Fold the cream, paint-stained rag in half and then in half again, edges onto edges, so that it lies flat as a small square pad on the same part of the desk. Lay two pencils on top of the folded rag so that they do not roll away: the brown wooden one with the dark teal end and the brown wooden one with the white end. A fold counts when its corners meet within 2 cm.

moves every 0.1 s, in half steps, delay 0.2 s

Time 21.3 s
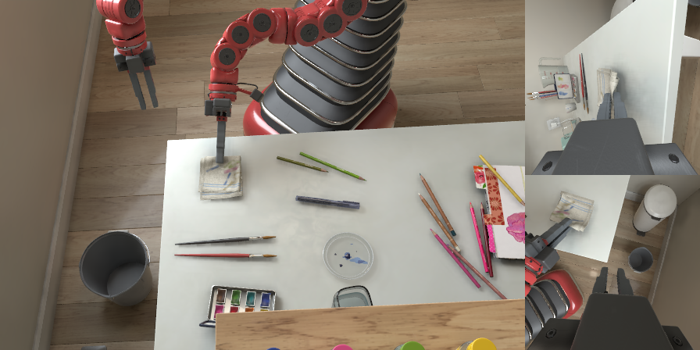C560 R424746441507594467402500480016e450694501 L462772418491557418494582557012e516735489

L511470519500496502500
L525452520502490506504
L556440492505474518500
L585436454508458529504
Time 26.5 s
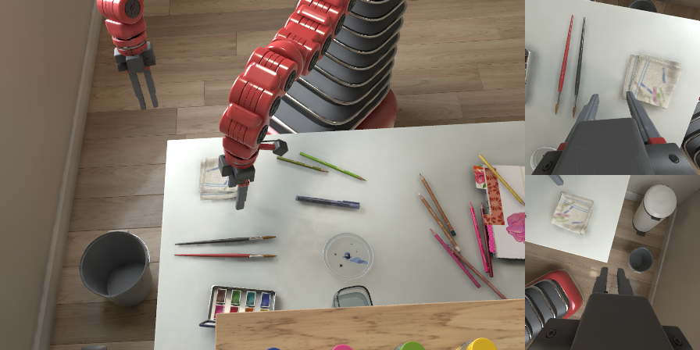C560 R424746441507594467402500480016e450694501 L470765391485599493474503597049e508702439

L434514531504532498500
hold
hold
hold
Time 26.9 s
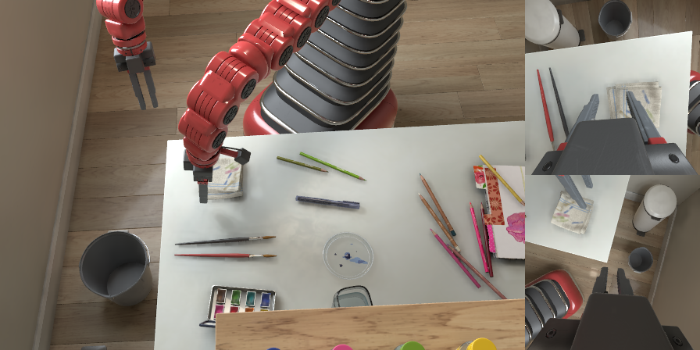C560 R424746441507594467402500480016e450694501 L454769398487599501501499600049e495693436

hold
hold
L506498502498476500500
L512498501496450502503
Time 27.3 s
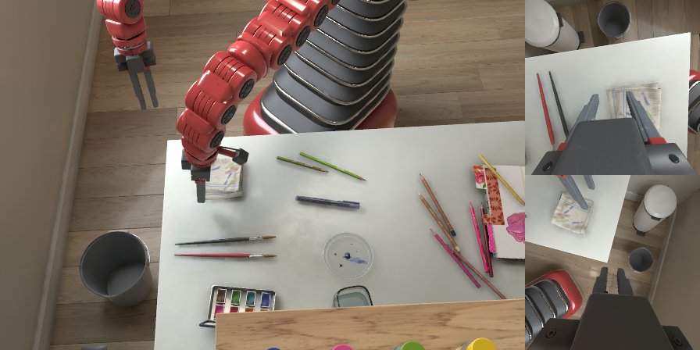C560 R424746441507594467402500480016e450694501 L453769398486599501502500600049e494692436

L514498501494428502500
L516496499494422502505
L516498501494420502500
L516498499494420502500
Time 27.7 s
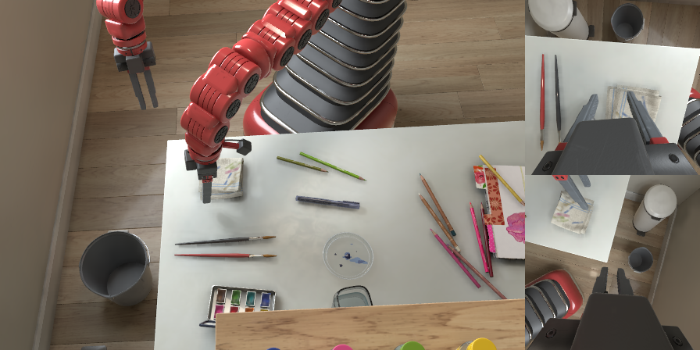C560 R424746441507594467402500480016e450694501 L455769398486599495474501597053e495698440

L516498499494420502500
L518498499494420502504
L516496499494420502500
L518498499494420502500
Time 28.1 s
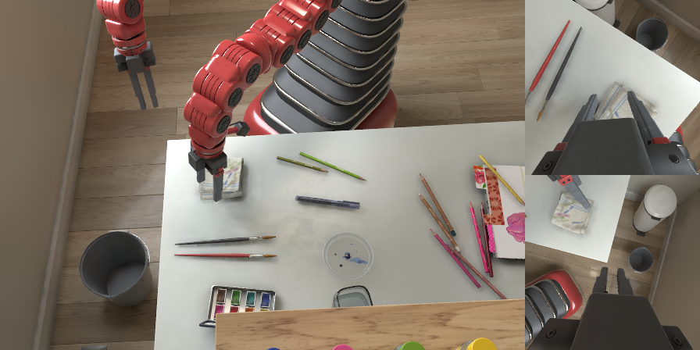C560 R424746441507594467402500480016e450694501 L458769397489598486434503575057e496703446

L518498501494420500500
L518498501494420500504
L516498499494420502500
L514498499494422502500
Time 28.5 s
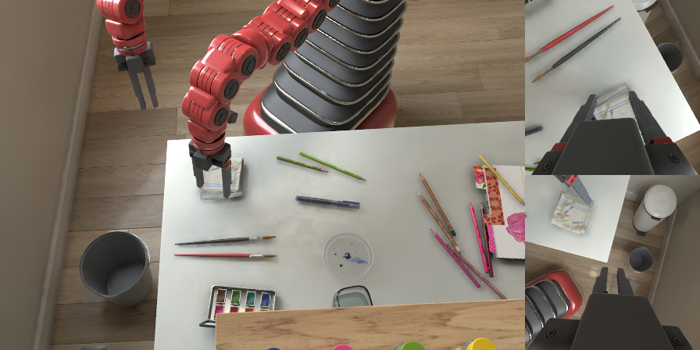C560 R424746441507594467402500480016e450694501 L461769397496598479407504537061e494706451

L514502499494426502500
L514506501494434502500
L510520501496454502500
L506530502
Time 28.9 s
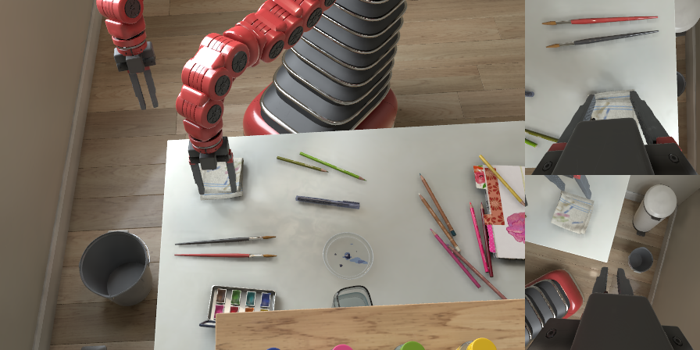C560 R424746441507594467402500480016e450694501 L463769397505597476400504493062e491705452

L504534502
L502528502
L500516502
hold
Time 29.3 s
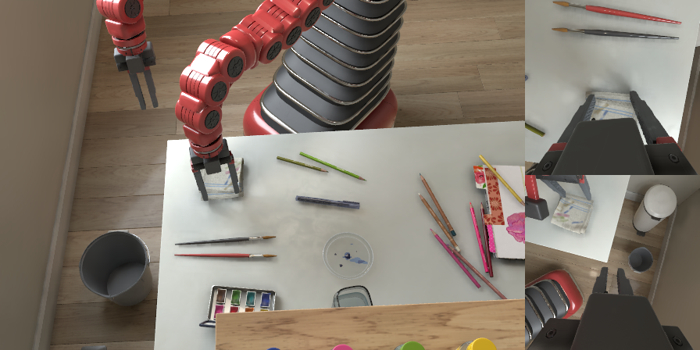C560 R424746441507594467402500480016e450694501 L464774397508597476403503478062e490706452

hold
hold
L500504502500500498500
L500502502500500498505
L502502502
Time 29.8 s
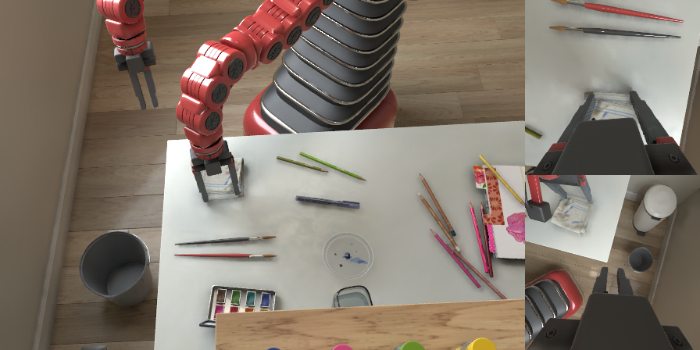C560 R424746441507594467402500480016e450694501 L464775396508597475402502478061e490706452

L504504502500500498506
L506504504
L506504504502500500504
L508504503
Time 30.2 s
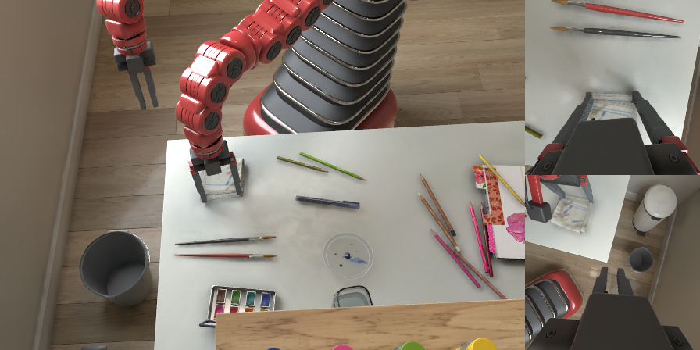C560 R424746441507594467402500480016e450694501 L464775396509596475403503478070e490706452

hold
L506504504
hold
hold
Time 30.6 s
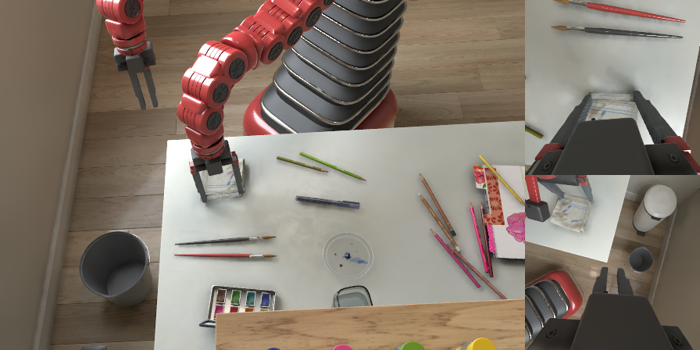C560 R424746441507594467402500480016e450694501 L465775397508597476403503478074e490707452

hold
L504486502
L504470502
L502456502500502498500
L502452502
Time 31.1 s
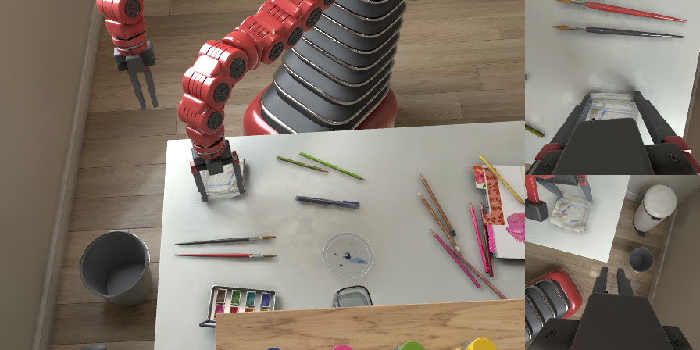C560 R424746441507594467402500480016e450694501 L465774397509597476403503478074e491707452

L502464504
L500478500
R500498502
hold
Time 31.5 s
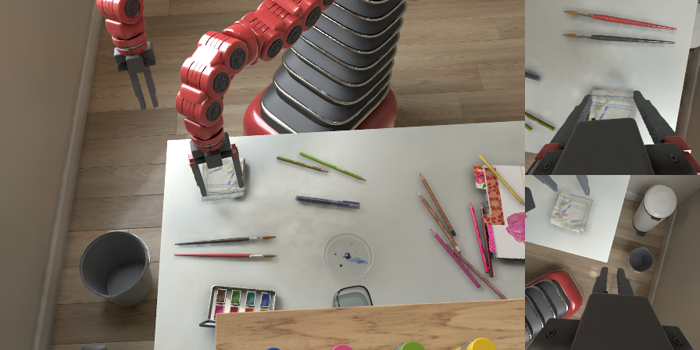C560 R424746441507594467402500480016e450694501 L465768397509597476402503478074e490705453

hold
hold
L534490500498498500500
L568486495496496500496
L609480488
